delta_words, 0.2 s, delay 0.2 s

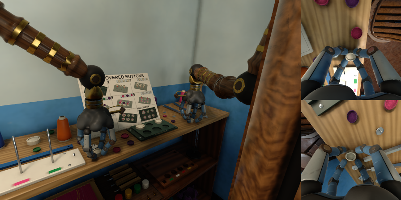R 262 371 880, 0 100 0, 55 0 84, 46, tips 0 -33 179, 33 0 179, 0 33 179, -33 0 179. L -189 371 526, 0 100 0, 99 0 -15, 31, tips 0 24 179, 25 0 178, 0 -27 179, -25 0 179. Base. Camera 392, 1 29 96, 100 -4 0

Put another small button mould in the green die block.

R right 0 tipaway 0 close 10t500505500i495500500m500495500r506500500 L right 0 close 15t500498499i496500498m500504499r504500498 B500500500
